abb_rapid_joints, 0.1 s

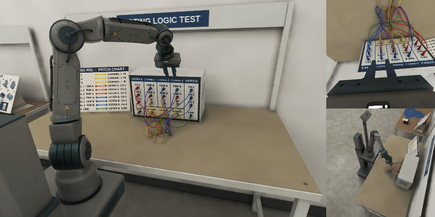R joints -21 12 -65 93 35 61 -53, 530 -240 309, 52 0 -86, 0 100 0, 26. Torso joints 454. Base. Camera -413 -493 544, 88 28 -39, 29 -96 -4
MoveAbsJ [-21.4,11.7,-64.9,93.2,35.4,60.9,-52.6], vmax, fine, tool0;
g_MoveTo 26.5;
Set_torso [454.0];
Set_base [0.0,0.0,0.0];

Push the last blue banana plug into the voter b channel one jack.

MoveAbsJ [-33.4,0.5,-66.4,95.5,19.6,59.5,-39.6], vmax, fine, tool0;
Set_base [0.2,0.0,0.0];
